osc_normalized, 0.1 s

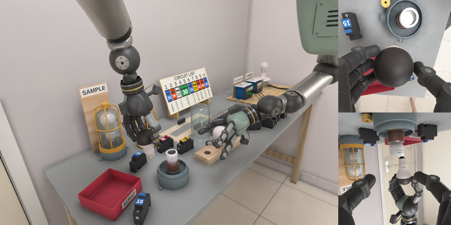R 345 117 149, 61 71 -34, -76 65 -1, 57, tips 0 -38 145, 23 100 131, 0 36 146, -23 99 132. L 453 287 198, -3 -14 -99, -100 6 2, 55, tips 0 36 145, 23 -30 146, 0 -37 147, -23 -32 146. Base. Camera 34 656 494, 61 -70 -38, -77 -63 -6

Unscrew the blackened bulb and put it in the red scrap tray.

[0.000, 0.000, 0.000, 0.000, 0.000, 0.000, 0.10, 0.000, 0.000, 0.000, 0.000, 0.000, 0.000, 0.000, 0.000, 0.000, 0.000, 0.000, 0.000, 0.058, 0.124, -0.053, -0.062, 0.008, -0.034, 0.36, 0.000, 0.000, 0.000, 0.000, 0.000, 0.000, 0.000, 0.000, 0.000, 0.000, 0.000, 0.000, 0.000, 0.000, 0.000]
